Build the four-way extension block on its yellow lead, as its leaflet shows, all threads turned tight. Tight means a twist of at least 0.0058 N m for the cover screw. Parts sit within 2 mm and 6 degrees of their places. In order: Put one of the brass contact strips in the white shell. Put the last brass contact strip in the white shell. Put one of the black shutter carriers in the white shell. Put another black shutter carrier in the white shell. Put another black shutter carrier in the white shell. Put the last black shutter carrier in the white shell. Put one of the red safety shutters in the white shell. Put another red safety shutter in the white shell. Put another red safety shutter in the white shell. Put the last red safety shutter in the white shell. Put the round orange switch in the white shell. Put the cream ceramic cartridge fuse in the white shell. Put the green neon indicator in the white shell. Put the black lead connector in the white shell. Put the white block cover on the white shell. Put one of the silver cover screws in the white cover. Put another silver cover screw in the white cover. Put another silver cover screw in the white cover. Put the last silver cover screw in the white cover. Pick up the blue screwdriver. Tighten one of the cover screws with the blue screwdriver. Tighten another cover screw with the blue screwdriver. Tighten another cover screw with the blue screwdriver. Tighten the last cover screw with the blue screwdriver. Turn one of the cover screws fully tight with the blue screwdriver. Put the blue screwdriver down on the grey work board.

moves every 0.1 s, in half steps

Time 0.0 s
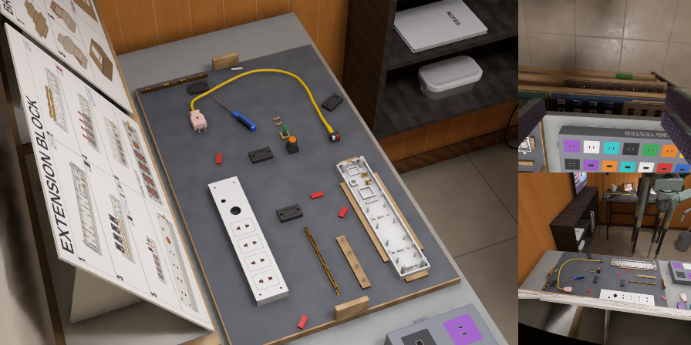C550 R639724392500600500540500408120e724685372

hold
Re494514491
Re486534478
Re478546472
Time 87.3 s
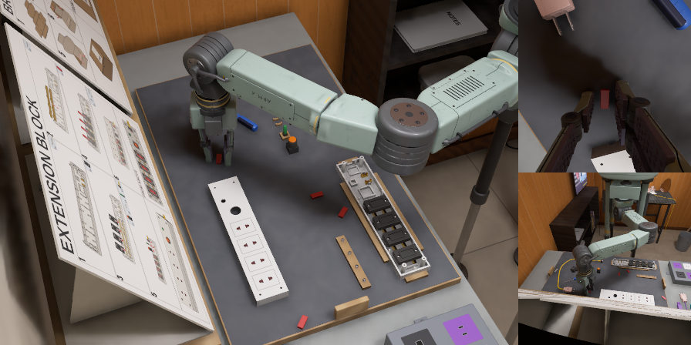C550 R472770490500600500600500500024e550711444

hold
hold
R500498500500500500484
hold
hold
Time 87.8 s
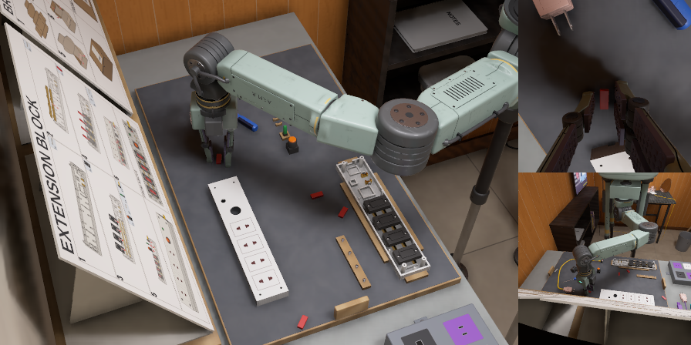C550 R472770490500600500600500500019e550712444

hold
hold
R500500500500500500497
hold
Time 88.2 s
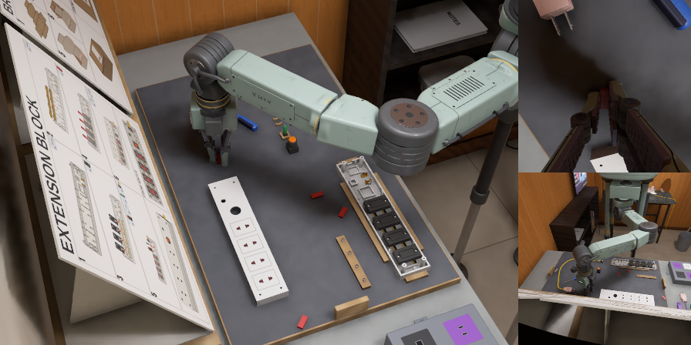C550 R472770490500600500600500500009e550712444

R500500500500500500497
hold
hold
R500484500
R501466497500498500500
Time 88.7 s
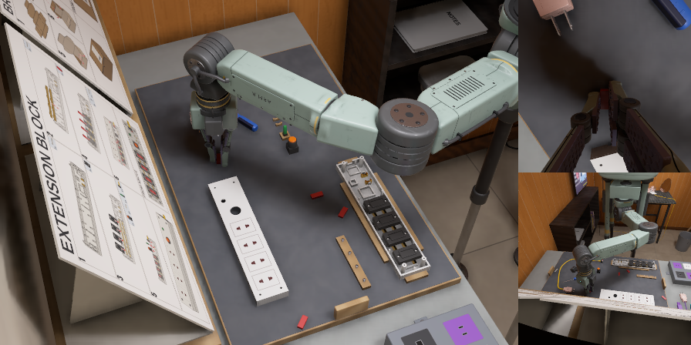C550 R472769490500600500600500500009e550711444

R515446489500490500500
R534442476500478500500
R558458458500462500500
R577480445500450500500
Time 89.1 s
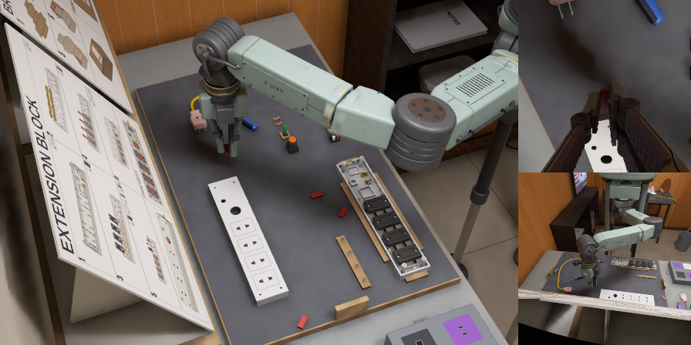C550 R479759485499600499599501516009e557705439

R585494438500446500500
R589496439501444497500
R591496436501442497500
R587496438501442497500
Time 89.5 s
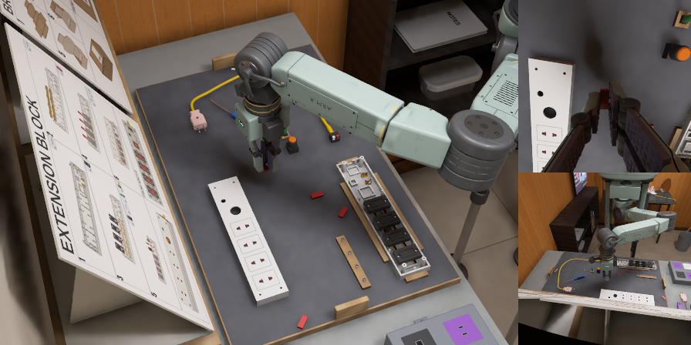C550 R497757472499600499585501553009e575702427

R587496439499442498500e598496459
R587496439499444498500e599494467
R589498437502444499500
R587496438502444499500
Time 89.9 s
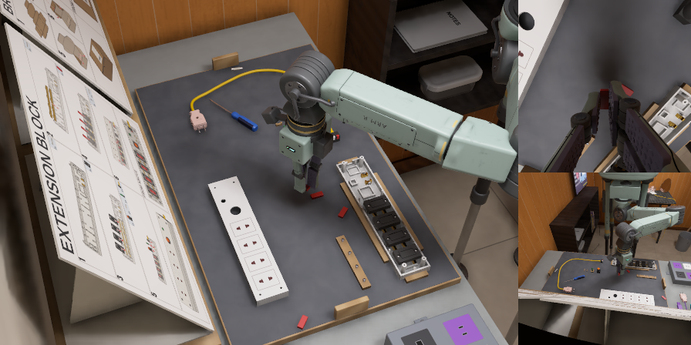C550 R515757459499600500556501583009e597701420

R589496437499442498500
R589496437499442498500
R587496439501444497500
R589496437501444497500
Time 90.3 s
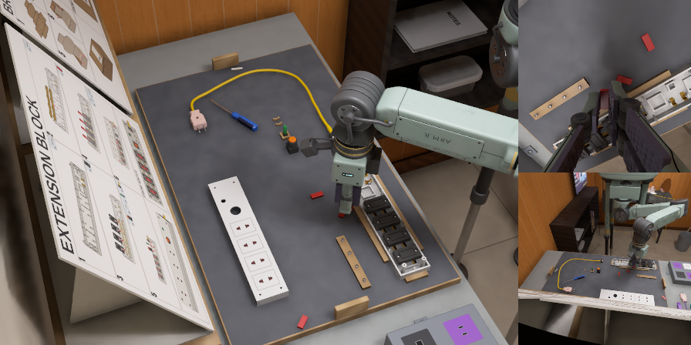C550 R533756446500600500518500598009e620698419

R585496438499444498500
R585496438500444500500
R582502441500448500500
R570510451499456498500
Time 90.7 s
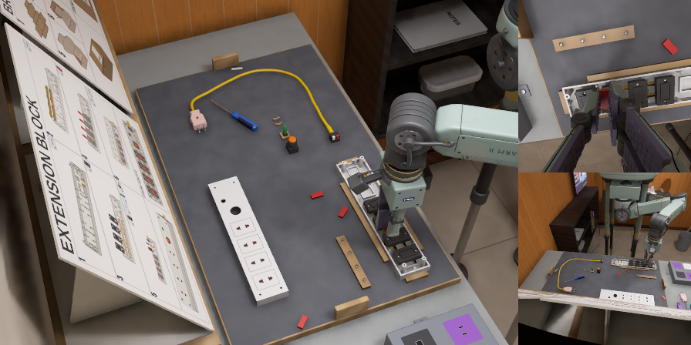C550 R551755433499600500478500598009e641697423

R544524468499472498500
R519532487499488498500
R503526497
hold
